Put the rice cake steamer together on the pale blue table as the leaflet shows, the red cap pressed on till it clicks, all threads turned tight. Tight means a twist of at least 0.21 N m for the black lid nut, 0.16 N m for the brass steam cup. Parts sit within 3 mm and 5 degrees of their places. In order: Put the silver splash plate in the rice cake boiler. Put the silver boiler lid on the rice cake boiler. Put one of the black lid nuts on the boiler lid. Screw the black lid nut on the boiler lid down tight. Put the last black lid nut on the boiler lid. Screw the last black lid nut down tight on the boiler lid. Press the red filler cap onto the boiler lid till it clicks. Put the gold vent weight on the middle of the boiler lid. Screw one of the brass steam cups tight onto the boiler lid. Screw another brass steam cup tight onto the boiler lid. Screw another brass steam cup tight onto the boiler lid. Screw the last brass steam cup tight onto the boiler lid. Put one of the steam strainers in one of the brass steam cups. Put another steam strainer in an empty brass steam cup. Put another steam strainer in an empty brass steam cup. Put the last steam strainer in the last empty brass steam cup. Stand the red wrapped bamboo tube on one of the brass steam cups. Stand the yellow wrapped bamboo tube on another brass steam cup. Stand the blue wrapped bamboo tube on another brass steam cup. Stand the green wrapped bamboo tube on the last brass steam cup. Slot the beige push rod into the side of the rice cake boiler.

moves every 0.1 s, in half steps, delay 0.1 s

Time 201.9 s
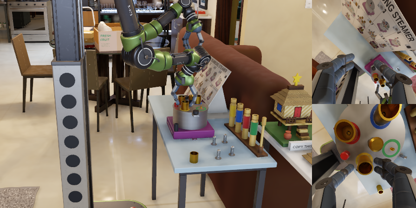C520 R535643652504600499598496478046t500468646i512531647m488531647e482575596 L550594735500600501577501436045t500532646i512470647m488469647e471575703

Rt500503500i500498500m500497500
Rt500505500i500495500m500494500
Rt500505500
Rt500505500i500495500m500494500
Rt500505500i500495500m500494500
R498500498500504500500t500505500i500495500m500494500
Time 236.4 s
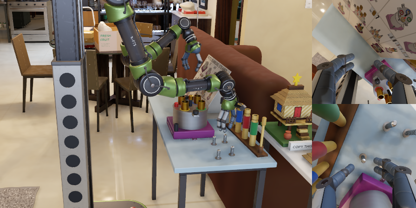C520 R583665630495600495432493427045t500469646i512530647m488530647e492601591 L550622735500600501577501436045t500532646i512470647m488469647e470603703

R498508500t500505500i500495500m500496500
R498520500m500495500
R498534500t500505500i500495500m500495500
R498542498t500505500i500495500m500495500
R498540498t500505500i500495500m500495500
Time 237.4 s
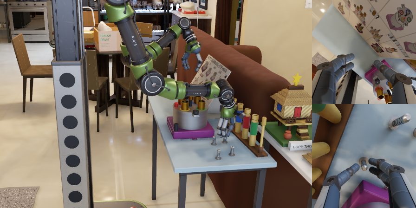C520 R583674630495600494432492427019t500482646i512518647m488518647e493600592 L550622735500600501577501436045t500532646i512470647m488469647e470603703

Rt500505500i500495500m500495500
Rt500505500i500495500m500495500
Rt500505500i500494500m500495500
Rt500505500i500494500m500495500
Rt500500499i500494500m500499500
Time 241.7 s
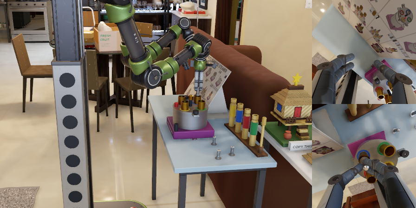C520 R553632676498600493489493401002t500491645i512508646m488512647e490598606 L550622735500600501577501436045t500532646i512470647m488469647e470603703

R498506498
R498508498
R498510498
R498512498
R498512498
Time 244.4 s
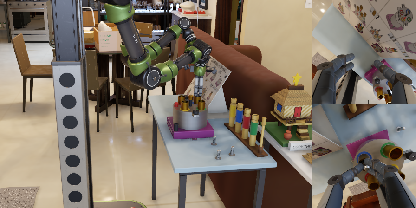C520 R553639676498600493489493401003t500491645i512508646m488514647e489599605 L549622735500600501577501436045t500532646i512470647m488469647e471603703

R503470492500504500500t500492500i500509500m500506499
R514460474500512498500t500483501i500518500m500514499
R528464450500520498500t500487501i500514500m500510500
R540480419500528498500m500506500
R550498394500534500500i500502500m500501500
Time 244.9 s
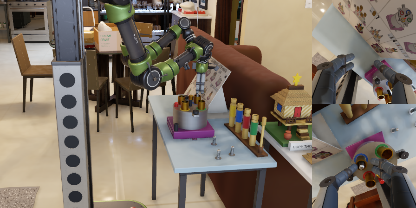C520 R556633671498600493481493402033t500475645i512524646m488526647e490599604 L550622735500600501577501436045t500532646i512470647m488469647e471603703

R552516378500538500500
R551528374498540500500
R549536372498538498500
R547542374498536498500
R545548373498534498500
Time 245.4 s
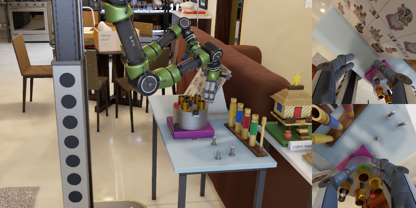C520 R568639644496600494453493412035t500474645i512525646m488526647e487602593 L550622735500600501577501436045t500532646i512470647m488469647e470603703

R545550375498534498500
R543554375498532500500
R543556377498530500500
R542560379498526500500
R542564383498524498500
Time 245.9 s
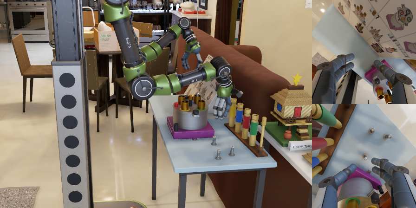C520 R577650618495600495435492425035t500474645i512525646m488526647e485603586 L550622735500600501577501436045t500532646i512470647m488469647e470603703

R542566393498520498500
R538566407500516498500
R528558431500512500500
R519546456500508500500
R509528477
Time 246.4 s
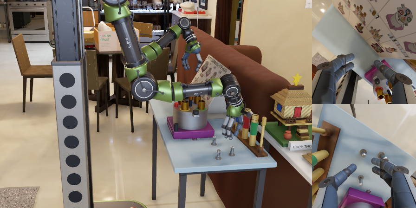C520 R584663600494600495426492433035t500474645i512525646m488526647e488602583 L550622735500600501577501436045t500532646i512470647m488469647e470603703

R503514490498502498500
hold
hold
hold
R498508500t500504500i500496500m500496500
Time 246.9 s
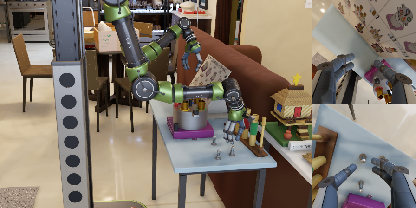C520 R585665599495600495426493433035t500474645i512525646m488526647e489602583 L550622735500600501577501436045t500532646i512470647m488469647e470603703

R498520500t500505500m500495500
R498534500t500505500i500495500m500495500
R498542500t500505500i500495500m500495500
R498540500t500505500i500496500m500495500
R498532500t500505500i500495500m500495500
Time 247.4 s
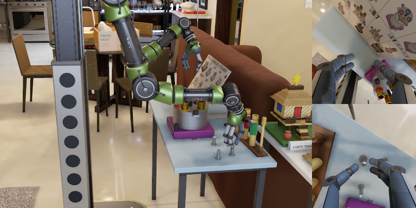C520 R585672599495600495426492433020t500481645i512519646m488519647e489602583 L550622735500600501577501436045t500532646i512470647m488469647e470603703

R498518500t500505500i500495500m500495500
Rt500505500i500495500m500495500
Rt500505500i500495500m500495500
R498500500t500505500i500495500m500495500
Rt500505500i500495500m500495500
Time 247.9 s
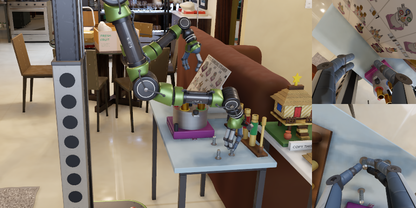C520 R585674599495600495426493433007t500488646i512512647m488512647e490602583 L550622735500600501577501436045t500532646i512470647m488469647e470603703

Rt500500499i500495500m500499500
Rt500501499i500499500m500498499
Rt500505498i500498499m500496498
Rt500507498i500498498m500495498
Rt500505499i500498499m500496499
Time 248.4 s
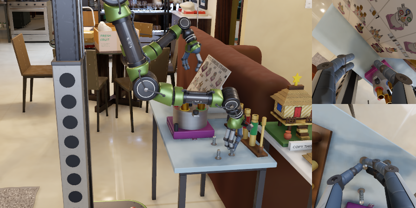C520 R585674599495600495426493433004t500489645i512509647m488511647e490602583 L550622735500600501577501436045t500532646i512470647m488469647e470603703

hold
Ri500497499
R498490500
R496474501
R488454514500498500500
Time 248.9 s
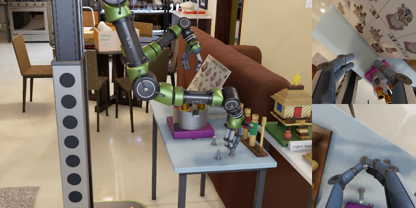C520 R585674599495600495426493433003t500490646i512510647m488511647e490602583 L550622735500600501577501436045t500532646i512470647m488469647e470603703

R477436535500496500500
R463426557500492500500
R455418574498488498500
R451416586498484498500t500504498
R450416592498480498500t500505498i500496499m500495498
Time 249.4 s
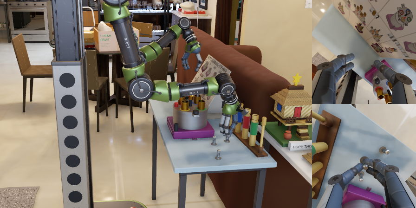C520 R579660609496600494429493430003t500490646i512510647m488511647e484603584 L550622735500600501577501436045t500532646i512470647m488469647e470603703

R450416594500474500500i500495498m500494498
R449416596500470500500t500505498
R451418596500466500500i500496498
R451418596500462500500m500495498
R452424594500458502500
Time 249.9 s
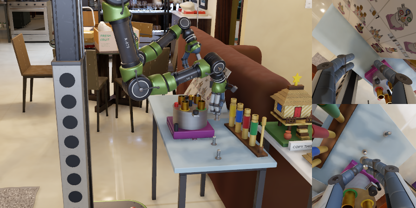C520 R569643629499600492445493417002t500490645i512509646m488511647e481604588 L550622735500600501577501436045t500532646i512470647m488469647e471603703

R452428592500456502500
R455438586500454502500
R456446580500456502500
R459462571499460504500
R460478563501466504500i500497499
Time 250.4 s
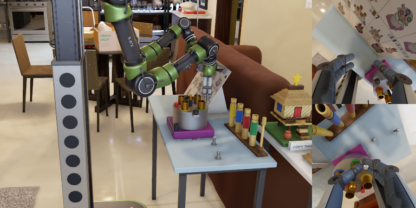C520 R560629648501600491473492404002t500490645i512509646m488511647e485602594 L550622735500600501577501436045t500532646i512470647m488469647e471603703

R469500546501474504500t500504498m500496498
R478518527502482502500i500498499
R488524510
Rt500504499m500496499
R498506500500498500500
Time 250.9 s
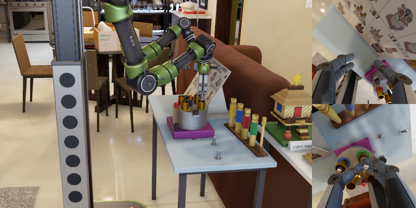C520 R556631656500600491488492401003t500490645i512510646m488511647e486602597 L550622735500600501577501436045t500532646i512470647m488469647e470603703

hold
R498500500
hold
hold
hold
hold
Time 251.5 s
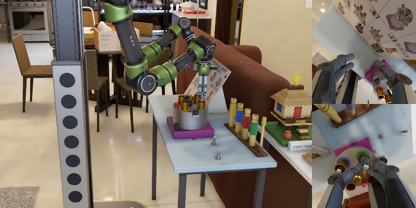C520 R556631656500600491489491401003t500490646i512510646m488511647e486602597 L550622735500600501577501436045t500532646i512470647m488469647e470603703

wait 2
R498498498502500502500
R498500498505500507500
R498502498507500507500
R498504498
R498506498
R498506498
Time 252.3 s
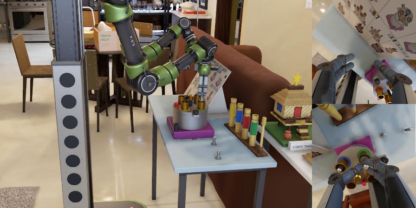C520 R555632656497600494489494401003t500490646i512510646m488511647e486602596 L550622735500600501577501436045t500532646i512470647m488469647e470603703

R498508498
R498510498
R498512498
R498512498
R498512498
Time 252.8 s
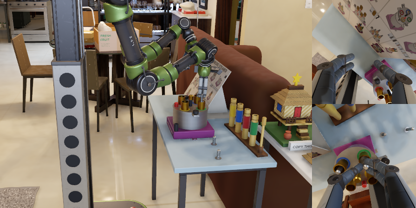C520 R555634656497600494489494401003t500490646i512510646m488511647e486602596 L550622735500600501577501436045t500532646i512470647m488469647e470603703

R498512498
R498514498
R498514498
R498514498
R498512498
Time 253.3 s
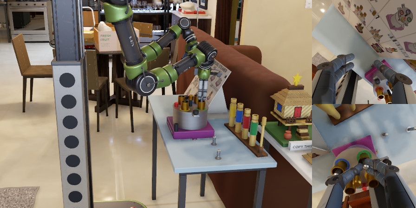C520 R555637656497600494489494401003t500490646i512510646m488511647e485602596 L550622735500600501577501436045t500532646i512470647m488469647e470603703

R498508498
R498504498
hold
hold
Rt500502499i500499500m500497499
Rt500499500i500499500m500499500
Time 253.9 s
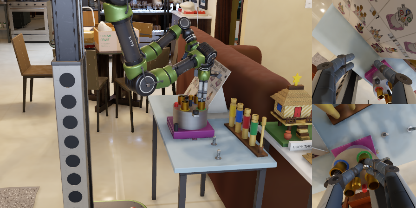C520 R555638656497600494489494401003t500491645i512510646m488511647e485602595 L550622735500600501577501436045t500532646i512470647m488469647e470603703

Rt500498500i500501500m500502500
R498498498t500497500i500503500m500503500
R498484500500502500500t500495500i500504499m500504499
R502472498500504500500t500490501i500509500m500508500
R514466490500512500500t500484500i500515500m500513499
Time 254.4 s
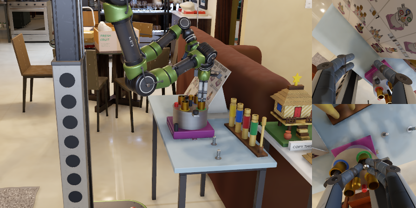C520 R555638656497600494489494401008t500488645i512513646m488514647e485602595 L550622735500600501577501436045t500532646i512470647m488469647e471603703

R526474474498520500500t500488500i500511501m500510500
R542498450498526498500i500506500
R551524427498530498500t500498500m500502500
R550552408498528498500
R545570402498524498500
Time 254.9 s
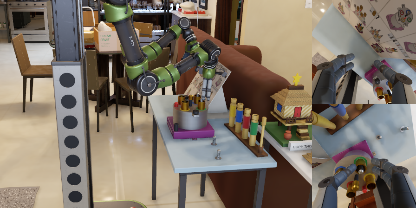C520 R562635649496600494476493403035t500473645i512525647m488526647e487602594 L550622735500600501577501436045t500532646i512470647m488469647e471603703

R533586402498520498500
R522594408498520498500
R512598421498520498500
R503596436498522498500
R501580456498520498500
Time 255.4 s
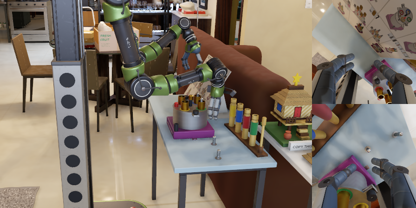C520 R569653630496600494460493409035t500473645i512525646m488526647e483604588 L550622735500600501577501436045t500532646i512470647m488469647e470603703

R498560473498518498500
R498534488
R497516495
hold
hold
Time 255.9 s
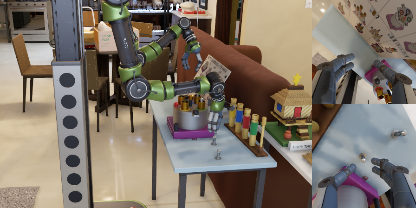C520 R569665624496600493450492414035t500473645i512525646m488526647e480604586 L550622735500600501577501436045t500532646i512470647m488469647e470603703

hold
R498508500t500504500i500496500m500496500
R498520500t500505500i500495500m500495500
R498534500t500505500m500495500
R498542500t500505500i500495500m500495500
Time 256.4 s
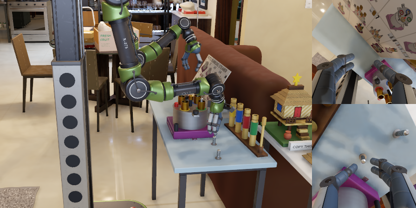C520 R569667624496600493450492414028t500477645i512522646m488522647e480604586 L550622735500600501577501436045t500532646i512470647m488469647e471603703

R498540500t500505500i500495500m500495500
R498532500t500505500i500495500m500495500
R498520500t500505500i500495500m500495500
Rt500505500i500495500m500495500
Rt500505500i500495500m500495500
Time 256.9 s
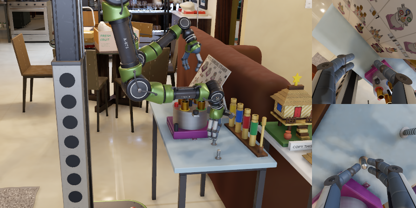C520 R569674625496600493450492414013t500484645i512515646m488515647e480604586 L550622735500600501577501436045t500532646i512470647m488469647e471603703

Rt500505500i500495500m500495500
Rt500505500i500495500m500495500
R498498498t500501500i500499500m500494500
Rt500502499i500498499m500498499
Rt500505497i500496498m500497498
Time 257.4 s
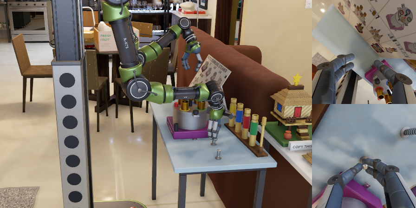C520 R568674625496600493450492414005t500488646i512511647m488510647e480604586 L550622735500600501577501436045t500532646i512470647m488469647e470603703

Rt500505498m500499499
Rm500498499
Rm500497499
hold
R498490500
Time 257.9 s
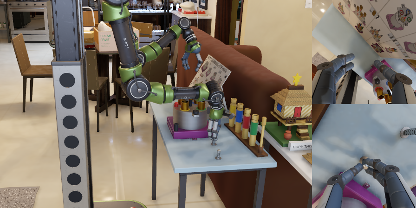C520 R568674624496600493450492414003t500489645i512511647m488510647e480604586 L550622735500600501577501436045t500532646i512470647m488469647e471603703

R498474500
R496446501500498500500t500505499
R495418507500494500500i500496499
R487396516500488500500t500505498
R480382525500480500500
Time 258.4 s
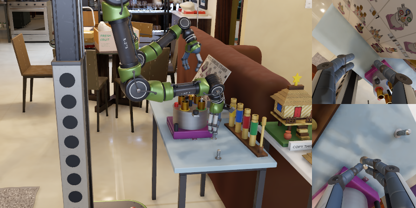C520 R568665625497600493452493413003t500490646i512511647m488510647e479604586 L550622735500600501577501436045t500532646i512470647m488469647e471603703

R468378536500474502500i500494498m500496499
R459380546500470502500
R447386557500470502500
R440396566500468500500t500505498
R430406575500468500500
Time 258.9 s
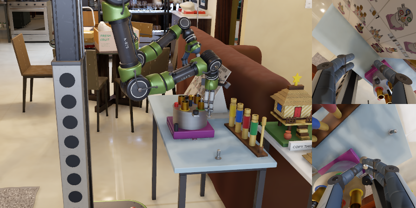C520 R561641634498600493469492405003t500490645i512510647m488509647e479604588 L550622735500600501577501436045t500532646i512470647m488469647e471603703

R425418582498468500500
R420430587498472502500
R416444593498474502500
R415460599500476502500
R416476603500480500500
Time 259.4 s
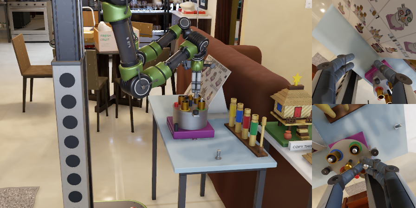C520 R545625652500600491490491401003t500490645i512510647m488509647e480604593 L550622735500600501577501436045t500532646i512470647m488469647e471603703

R426496600500484500500
R442518590500490500500
R459534569500494500500
R480540541
R491534519
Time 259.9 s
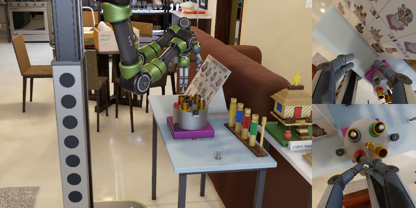C520 R533627671501599490499490401003t500490645i512510647m488509647e479603599 L550622735500600501577501436045t500532646i512470647m488469647e471603703

R497522504
hold
hold
hold
hold
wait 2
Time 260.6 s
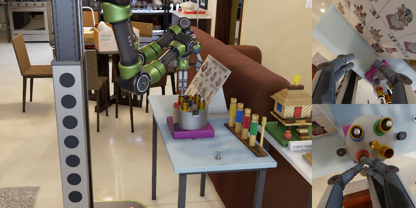C520 R533631673501600490499490400003t500490645i512510647m488509647e478603599 L550622735500600501577501436045t500532646i512470647m488469647e471603703

hold
R496500499
R496504499498500502500
R496506499
R498506498
R498506498
R498506498
R498510498
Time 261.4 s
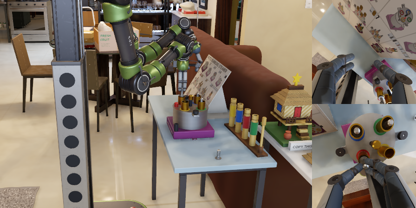C520 R532632673501599489499489401003t500490645i512510647m488509647e478603600 L550622735500600501577501436045t500532646i512470647m488469647e471603703

R498512498
R498514498
R498514498
R498514498
R498512498
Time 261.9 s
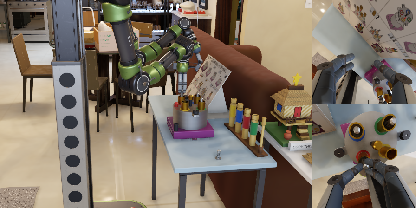C520 R533635673501599489499489401003t500490645i512510647m488509647e478603599 L550622735500600501577501436045t500532646i512470647m488469647e471603703

R498512498
R498514498
R498514498
hold
R498504498
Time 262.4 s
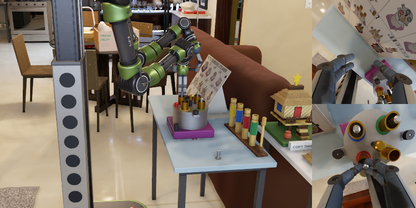C520 R533638673500599489499489401003t500490645i512510647m488509647e477603598 L550622735500600501577501436045t500532646i512470647m488469647e471603703

hold
hold
Rt500502499i500497499m500498499
Rt500499500i500499500m500499500
Rt500498500i500502500m500502500
R498498498t500497500i500503500m500503500
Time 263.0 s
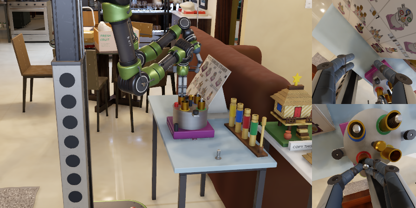C520 R533638673501599489499489401003t500490645i512511647m488509647e477603598 L550622735500600501577501436045t500532646i512470647m488469647e471603703

R498482498500502498500t500496501i500504500m500504500
R501466494500504498500t500491501i500508500m500509500
R511450477502510498500t500485500i500513499m500515499
R525448453502516500500t500488500m500512500
R540460423502524500500i500506500
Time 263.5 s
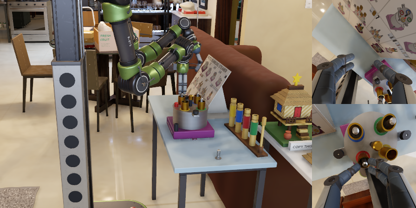C520 R534633671501599490496490401026t500478646i512522647m488521646e478603598 L550622735500600501577501436045t500532646i512470647m488469647e471603703

R549476398502530500500i500502500
R554498383502536500500
R553514376502538500500
R551528376500540500500
R549538376500540498500
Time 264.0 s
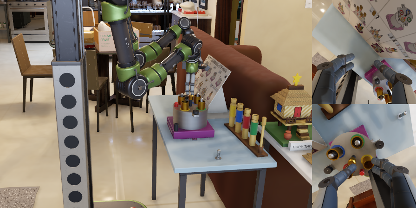C520 R543630653498600492476492403035t500473646i512525647m488526647e476605591 L550622735500600501577501436045t500532646i512470647m488469647e471603703

R548544378500542498500
R546550379500542498500
R546554381500544500500
R544558383500544500500
R545560385500542500500
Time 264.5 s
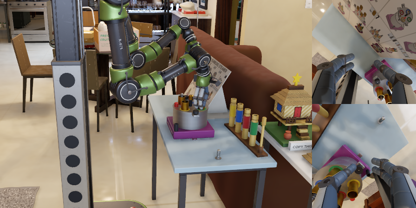C520 R553639627496600494448493415035t500473646i512525647m488526647e469606584 L550622735500600501577501436045t500532646i512470647m488469647e471603703

R543564385498542500500
R545568387498540500500
R544570391498538500500
R543568401498530498500
R539566413498520498500
